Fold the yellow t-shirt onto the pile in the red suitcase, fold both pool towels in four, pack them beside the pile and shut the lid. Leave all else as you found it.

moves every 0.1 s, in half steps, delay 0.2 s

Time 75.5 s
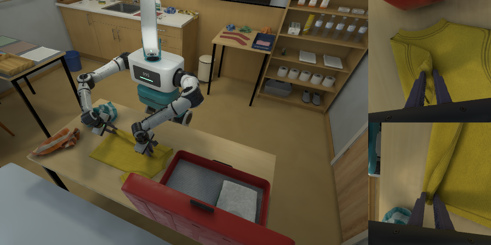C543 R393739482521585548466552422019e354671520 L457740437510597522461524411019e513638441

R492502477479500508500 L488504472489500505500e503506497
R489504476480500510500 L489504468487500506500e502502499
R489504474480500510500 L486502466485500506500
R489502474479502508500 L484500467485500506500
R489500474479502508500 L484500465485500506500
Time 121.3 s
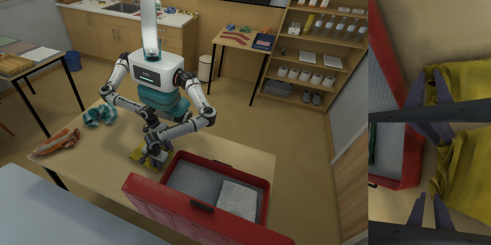C543 R487736441549582470425557535020e390679502 L470738412502599514411495545022e533667441

R505492496 L506492498499500496500
R502484501499500498507 L502482499497500497508
R499476502500500500500 L500472500
R497472503 L500468500
R499470502 L500466500
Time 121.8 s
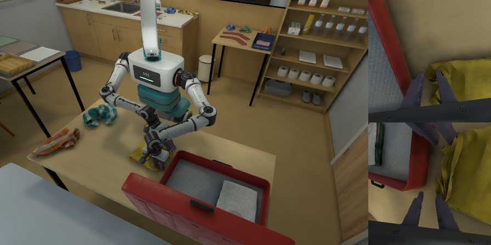C543 R489733441552579468428561533030e390681502 L473736411506599512411500545030e533666441

R497468503502500501505 L498466501499500498505
R497470503 L498466501
R497474503 L498470501e497482497
R497474503 L500474500
R497478503 L500476500
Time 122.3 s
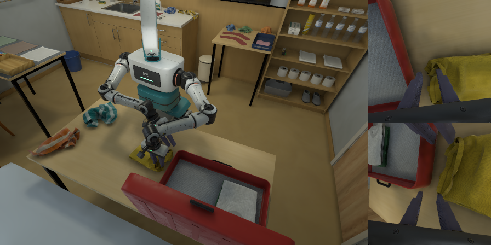C543 R488726441551580469427560534035e390677501 L472727411507599511411501545035e533663441

R498488501 L500486500
hold
L500500500
hold
hold
hold
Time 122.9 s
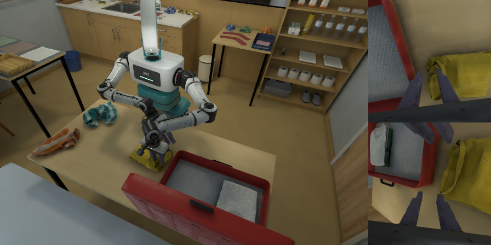C543 R488721442551580469427560534035e389674501 L472722411507599511411501545035e533660441

hold
R489500505501502504500 L489500505
R478502510500502508503 L478500510500502500503
R473502514501500510500 L469500515
R469502515503502510504 L467502516498500501504
R464502519503502512500e482476501 L462502519
R458504520504502515500e482472501 L457500523499502502505e475496493
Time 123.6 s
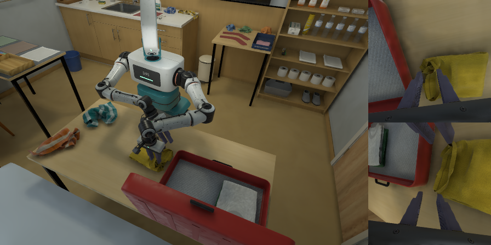C543 R483721444546583469424555535037e387673501 L467722413507599511411501545035e530661440

R452502522503504518500 L451500524
R449502525504504520504 L447502525499502502500
R446504528506504521500 L441504527499502502500
R443506527507504523500 L441504527499502502504
R444506524507504525500 L446504528499502502500
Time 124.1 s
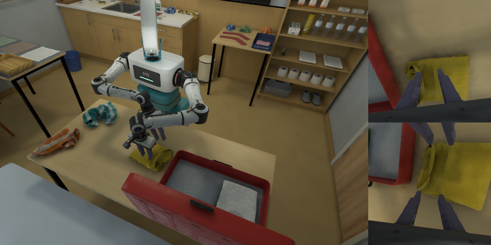C543 R472722449534589470419544539043e382666502 L456723419506599510411501547040e522661438

R450506522507504523500 L447506527499502502500
R454510521508502521500 L453510524
R456516521509502518500 L457516523e466502497
R461520517509502518500 L462520521e471502500
R468522513509502516500 L469522517
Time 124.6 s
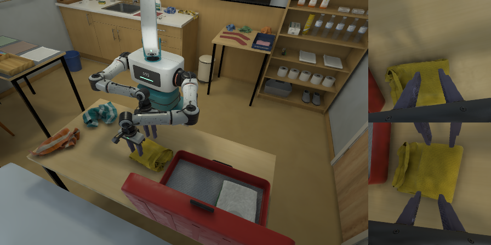C543 R456724457512596476413521544043e380661503 L440725427504600508412500548044e511662437

R474524511508502512500 L475522513
R478522510507502510500 L479520512
R484520509505502509500 L482518511
R487518506505502509500 L488518508
R489516505504502507500 L491516505
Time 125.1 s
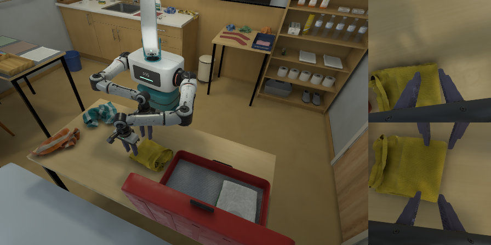C543 R449730460499599483412507547043e381661502 L432731431504600509412500548044e504664438

R491512505504502505500 L493512504
R494506502 L495506504
hold
hold
R500504500 L500504500
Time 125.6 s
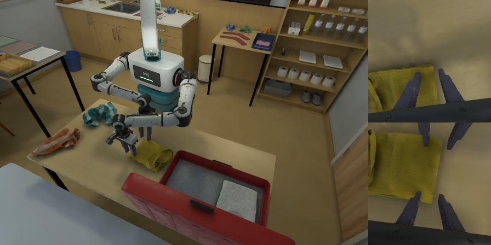C543 R446733461494599486412501548043e382661502 L430734432504600508412500548044e502666438

R502508499e504494499 L502508499
R501514498e502496499 L502512501
R501516498e503508497 L502516501
R501520498500498500500 L504520501498500501500
R501520498 L504520499
R504520499 L504518499
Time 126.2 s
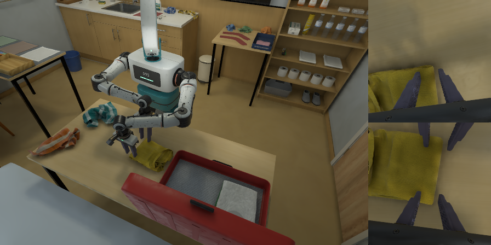C543 R447736461494599486412501548043e383662502 L431736433504600509412500548044e502667438

R504518499 L502518501501500502500
R501514498 L502514501
R499510498 L502510499
hold
hold
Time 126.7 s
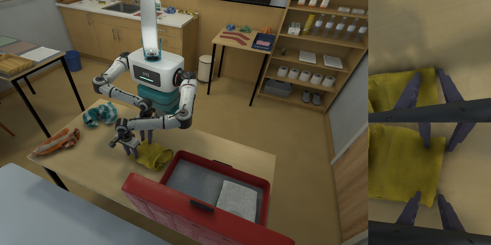C543 R447741460494599485412501547043e384665502 L431741433503600508412499548044e504669438

hold
hold
hold
L502506499
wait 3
R500506500 L502508499
hold
R500504500
R500504500501500502494 L502506499500500500493
R502504499 L504506499
R503504497500500500487 L508508498502500499486
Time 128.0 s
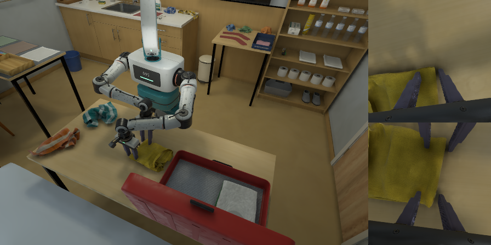C543 R447741460494599485412502547043e384665502 L431741433503600507412499548044e503669438

R505504496 L508506498
R505504496502500499480 L506506498502500499492
R503504497 L508508498
R504504499501500502493 L505508496500500500492
R506504498 L507508496
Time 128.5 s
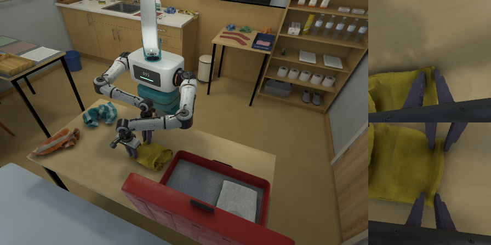C543 R449741459494599485412502547022e385665501 L433741432504600508412499548023e504669438

R507506496500500500492 L509508495500500500492
R507506496 L509508495
R505504496502500499495 L507508496502500499494
R504504499502500499495 L507510496502500499495
hold
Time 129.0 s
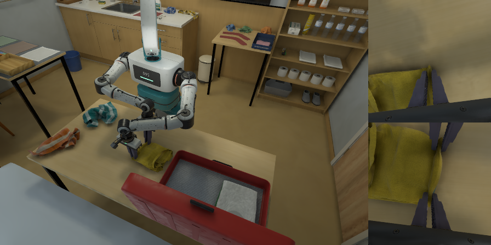C543 R450741459494599485412502547008e387665501 L434741431503600507412499548008e506669438

L503508497
R502506499
hold
hold
L503508497
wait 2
R502502499 L505504496
R504498501 L505502496
R504496501501500502500 L506498498
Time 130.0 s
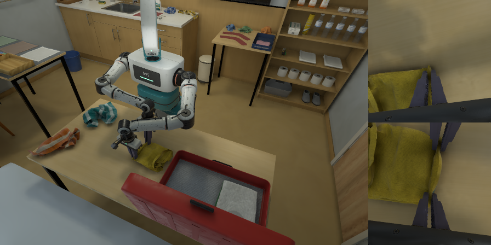C543 R450741458494599485412502548008e387665501 L434741431503600508412499548008e506670438

R504492501 L504494499498500499500
R504488499 L503490497
R504484499502502499500 L503486497
R504480499 L505480496
R504476499 L506476498499502498500
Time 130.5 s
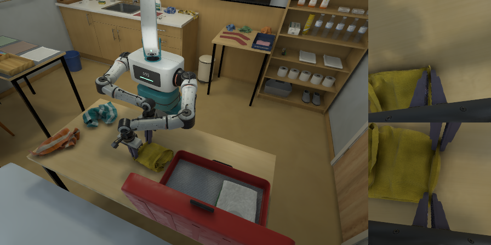C543 R451739458493599485412501548008e388664500 L435740431504600507412500548008e507669438

R504472499501502502500 L506472498
R505466496 L506466498
R509456495498500501500 L509456495498500499500
R510448493496500499500 L510446493
R512438492496500499500 L510436491497500497500
